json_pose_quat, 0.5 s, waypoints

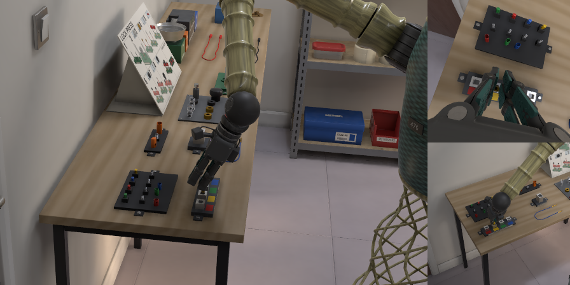R 706 -185 67, 37 -21 -90, -47 -88 0, 12. Base. Camera 1312 1313 962, -35 -83 -44, -93 37 5
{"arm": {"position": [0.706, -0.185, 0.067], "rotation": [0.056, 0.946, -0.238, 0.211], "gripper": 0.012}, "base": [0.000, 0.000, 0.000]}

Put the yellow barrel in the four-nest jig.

{"arm": {"position": [0.707, -0.186, 0.057], "gripper": 0.022}}
